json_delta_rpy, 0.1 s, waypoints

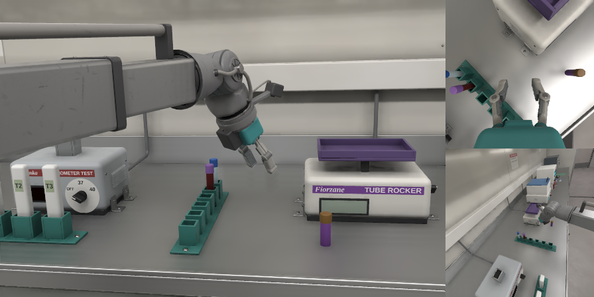R 846 333 1015, 51 6 -86, 6 -100 -4, 40. Camera 311 -313 1237, 56 80 -22, 81 -58 -4

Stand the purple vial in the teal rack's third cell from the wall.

{"arm": {"position": {"x": 10.1, "y": -57.8, "z": -18.3}, "rotation": {"roll": -1.7, "pitch": 12.9, "yaw": -6.7}}}
